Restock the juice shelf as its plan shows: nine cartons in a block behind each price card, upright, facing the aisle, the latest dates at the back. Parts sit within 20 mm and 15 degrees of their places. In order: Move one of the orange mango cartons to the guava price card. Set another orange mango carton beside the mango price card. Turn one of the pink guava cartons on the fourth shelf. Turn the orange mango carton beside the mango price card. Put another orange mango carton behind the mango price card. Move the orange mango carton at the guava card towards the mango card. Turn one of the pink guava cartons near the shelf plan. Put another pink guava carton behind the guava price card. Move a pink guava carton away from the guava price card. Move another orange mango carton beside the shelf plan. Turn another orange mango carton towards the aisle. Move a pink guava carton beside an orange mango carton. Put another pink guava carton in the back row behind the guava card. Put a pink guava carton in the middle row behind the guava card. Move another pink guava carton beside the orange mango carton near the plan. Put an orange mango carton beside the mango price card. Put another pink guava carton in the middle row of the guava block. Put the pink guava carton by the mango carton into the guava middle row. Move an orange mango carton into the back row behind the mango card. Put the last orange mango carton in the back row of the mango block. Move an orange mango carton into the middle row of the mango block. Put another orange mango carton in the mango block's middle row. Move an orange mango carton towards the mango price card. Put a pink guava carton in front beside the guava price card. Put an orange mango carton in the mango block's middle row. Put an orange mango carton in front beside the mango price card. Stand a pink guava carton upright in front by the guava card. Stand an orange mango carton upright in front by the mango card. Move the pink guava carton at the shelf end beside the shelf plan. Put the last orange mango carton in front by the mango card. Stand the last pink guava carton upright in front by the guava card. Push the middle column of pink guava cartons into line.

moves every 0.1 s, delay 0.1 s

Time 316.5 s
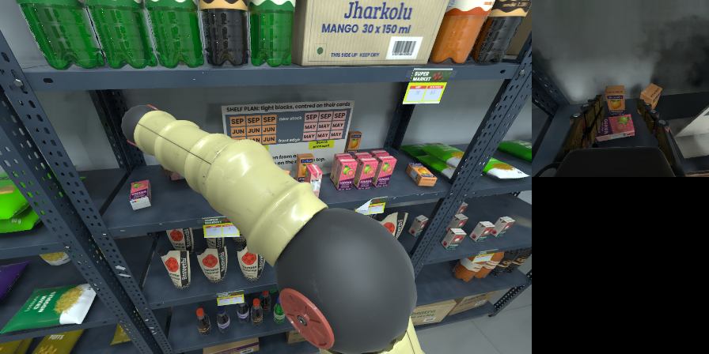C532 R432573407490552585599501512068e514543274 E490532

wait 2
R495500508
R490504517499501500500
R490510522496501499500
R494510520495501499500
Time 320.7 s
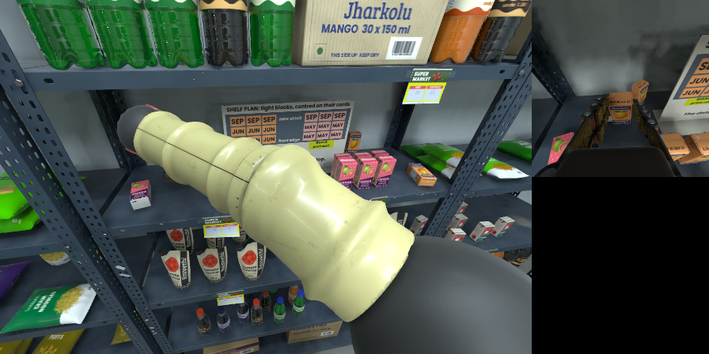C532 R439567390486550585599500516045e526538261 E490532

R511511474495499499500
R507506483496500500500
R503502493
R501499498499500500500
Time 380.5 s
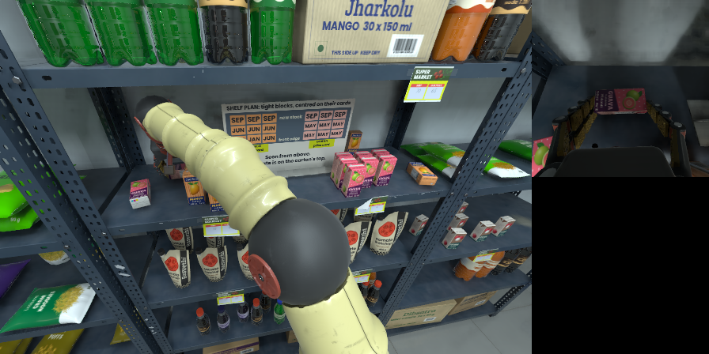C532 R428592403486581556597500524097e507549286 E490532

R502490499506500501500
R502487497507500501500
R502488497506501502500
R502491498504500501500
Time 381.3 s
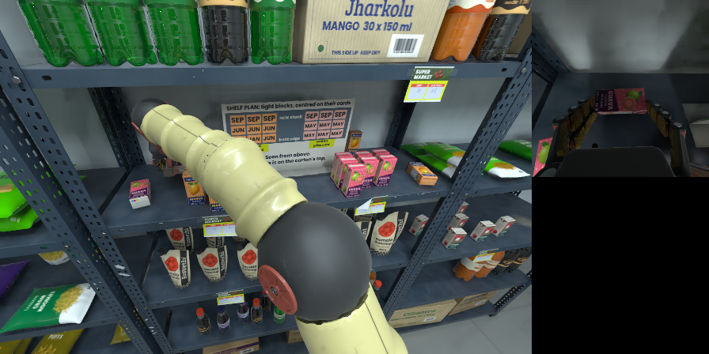C532 R428588403485575564597499524097e510547281 E490532

hold
hold
hold
R502497499
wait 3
R508490494505503501500
R517482489509505501500
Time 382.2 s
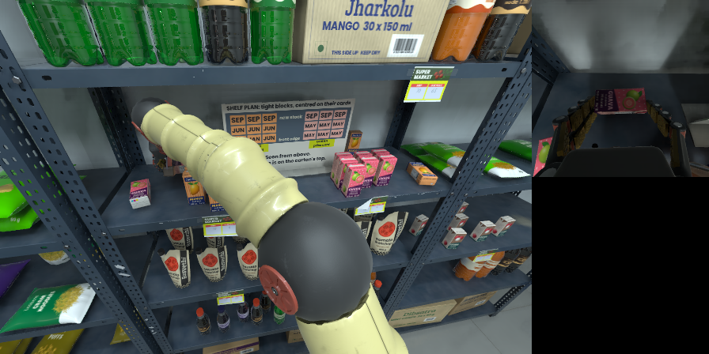C532 R428587403485574565597499523097e510547281 E490532

R525471481511507500500
R529464478511509500500
R530460477509510501500
R531461478505510501500
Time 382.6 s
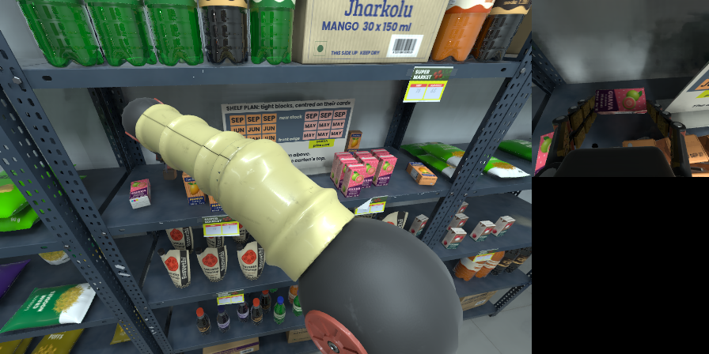C532 R439575395492562578599498512097e518542270 E490532

R534466480502511501500
R537474483501511501500
R541483488500511501500
R547489491498512501500
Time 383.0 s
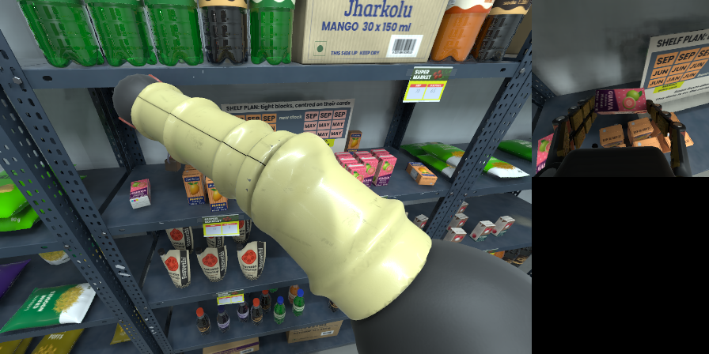C532 R453562388503559580600500496097e526539262 E490532

R552495494497513501500
R555498495497513502500
R556500496497514502500
R556502495497514502500
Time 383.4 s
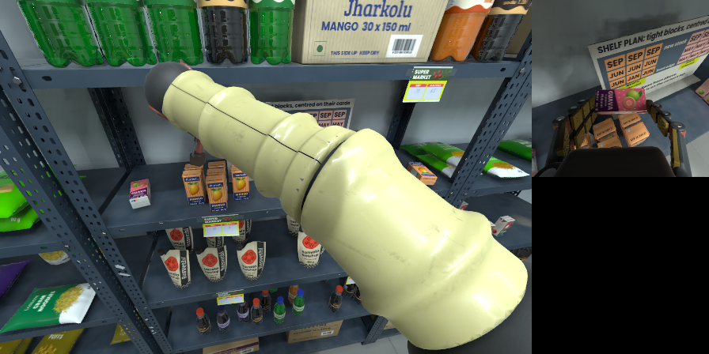C532 R475560386516562576598502478097e533538257 E490532

R552509496496513501500
R548516496496513501500
R543525496496513501500
R539532495495512501500
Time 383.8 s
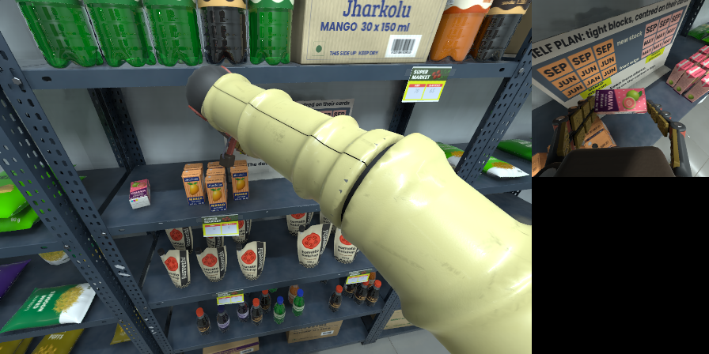C532 R496566384528567569592503460097e537537253 E490532

R536537494494511500500
R532538493495510500500
R524531494495508501500
R516523495495505502500
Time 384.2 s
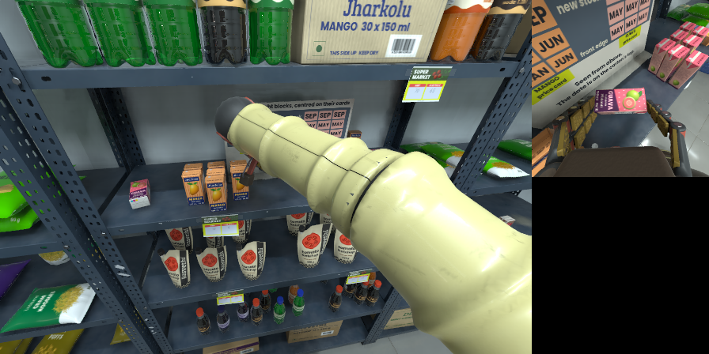C532 R511582382537572559584501446097e539538251 E490532

R509511497497503501500
Re497495505
hold
hold
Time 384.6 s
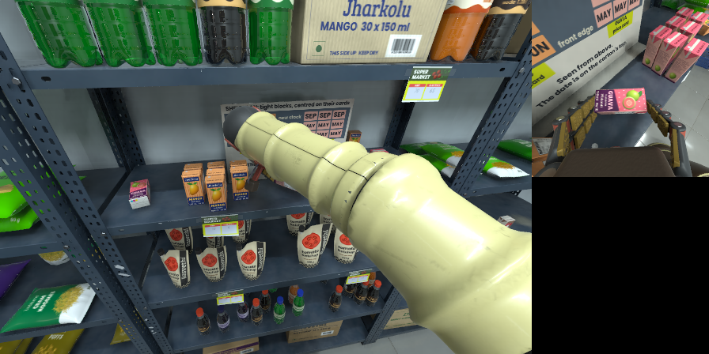C532 R514587382538574555582500443097e539538252 E490532

hold
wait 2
R502504499497500502500
R504510500495501504500
R504510500495501504500
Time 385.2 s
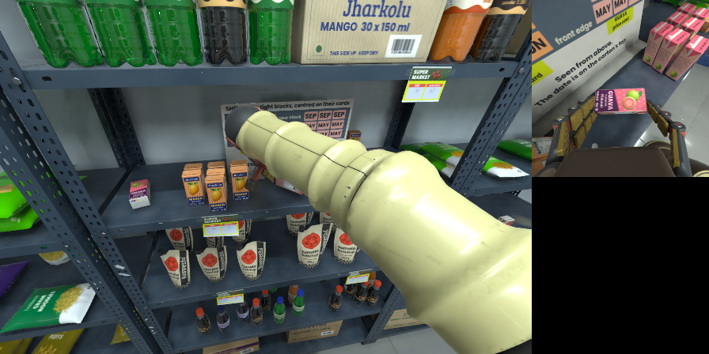C532 R514589382537577552582499443097e538537253 E490532

R502507499496500503513
R501502498
R501499498499500501500
hold
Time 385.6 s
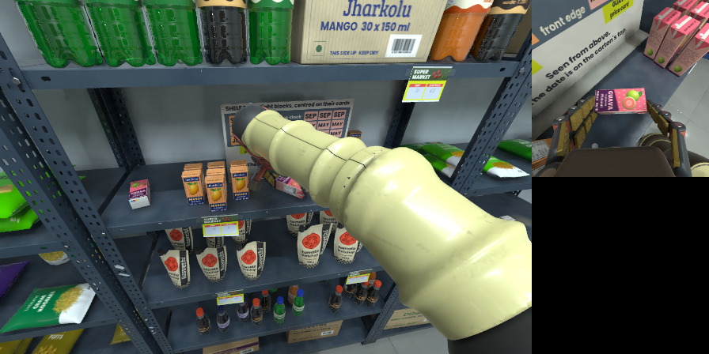C532 R514592382534581548582500443097e538538254 E490532

hold
hold
hold
hold
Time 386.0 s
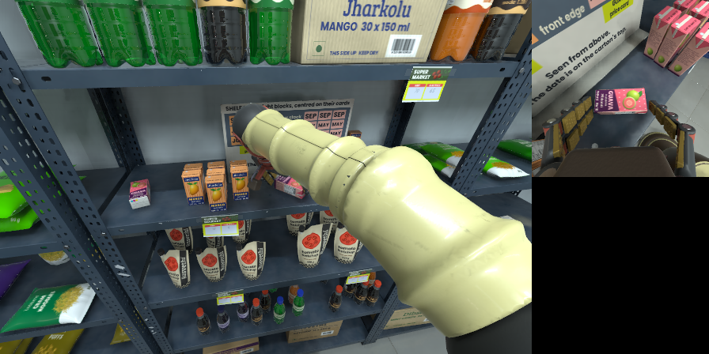C532 R514592382534581548582500443110e538538255 E490532

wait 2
R500495498502500499500
R498492497504500497500
R497489494505500496500
R497488493506500496500
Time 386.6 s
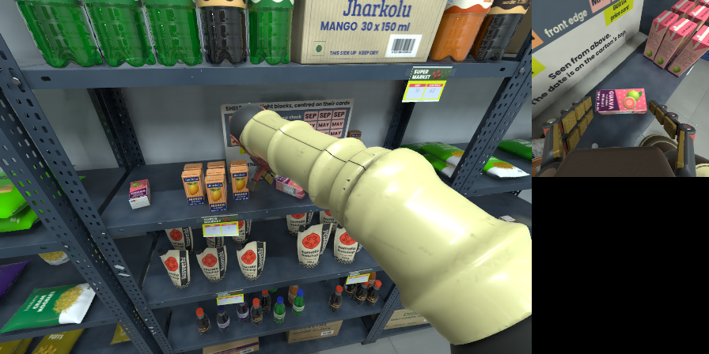C532 R513591381536579550582500442110e538538253 E490532

R499484492507501498500
R501480491507502501460
R505480491504504504460
R507485492502506507460
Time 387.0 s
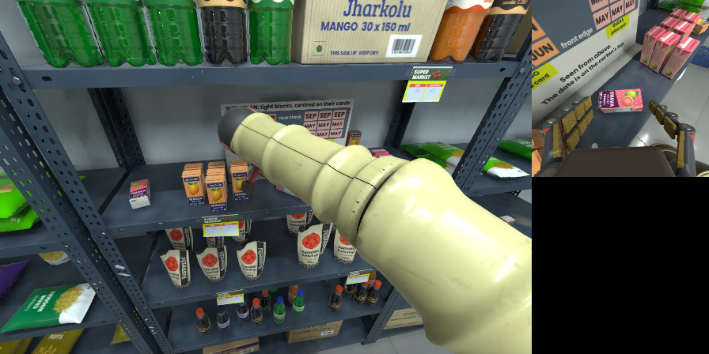C532 R513584378539572557581503441110e540537249 E490532

R507490495501508511500
R507494495500510513500
R507497496498510514461
R507498496498510515500
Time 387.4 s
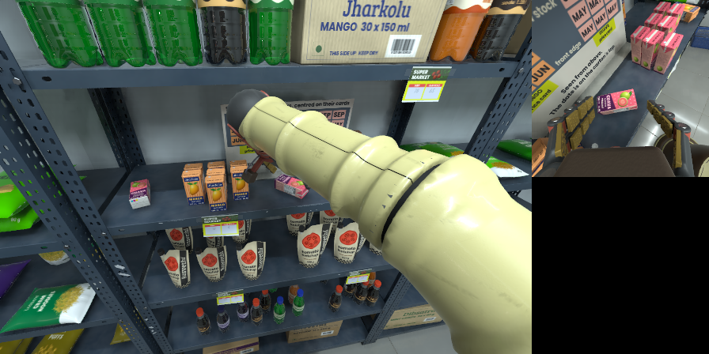C532 R515580376534577554572516432101e542537247 E490532

R508499497498510515500
R508499497497510515500
R508500498497510515500
R507500498497511515500
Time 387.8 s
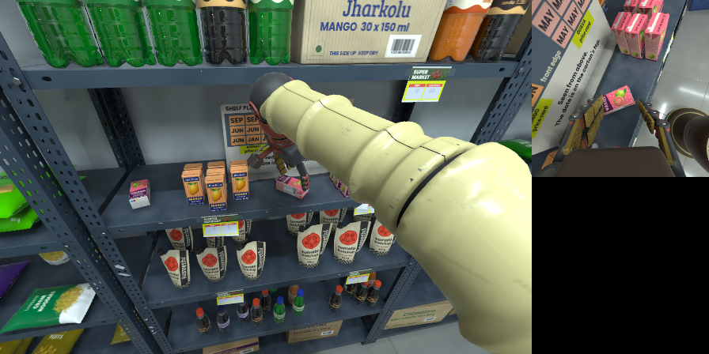C532 R517580375523585546556527422068e541537247 E490532

R507500497497511515500
R507500497498510515500
R508500498498510515500
R508499498497510515500
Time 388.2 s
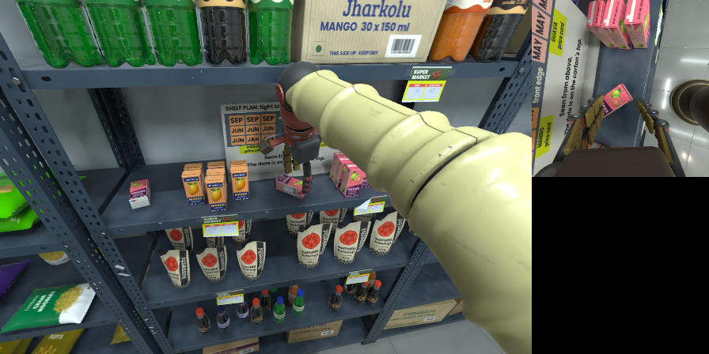C532 R520581374510591540535535413068e541537247 E490532

R507500499497510515500
R507501499497511515500
R507500498497511515500
R507499498497510514500
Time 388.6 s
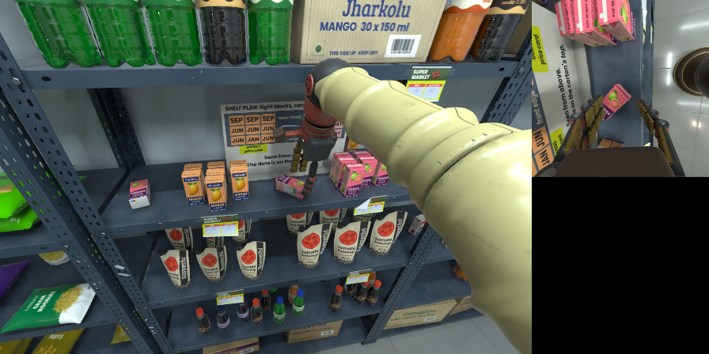C532 R523582374494593536513536408069e541537247 E490532

R507499499497510514500
R507500499497510515500
R507500499497510515500
R507499499498510515500
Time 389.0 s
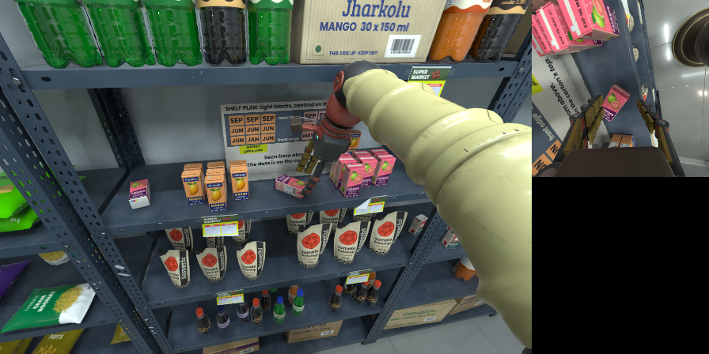C532 R525582374479592533490532406069e541537247 E490532

R507499499498510515500
R507499499497511515500
R507500499497511515500
R506500500497510514500
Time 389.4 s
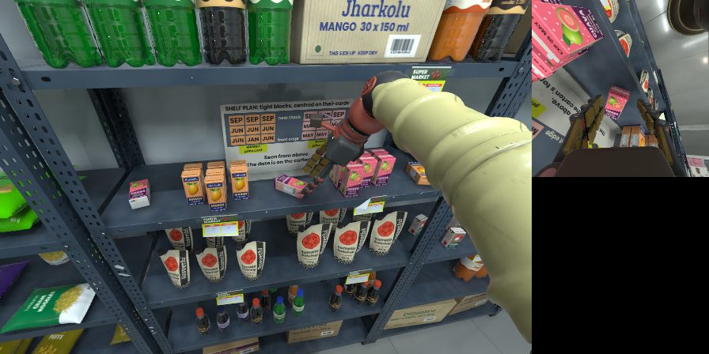C532 R528582374463586534469523408068e541537247 E490532

R506500500497509514500
R505500500497509513500
R504501500498508511500
R502500500499505508500
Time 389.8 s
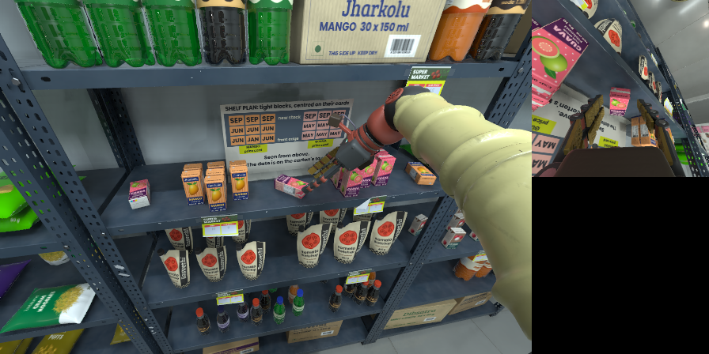C532 R530583374451579537452510413069e541537247 E490532

R501500500499503504500
hold
R500499499500500500500
hold
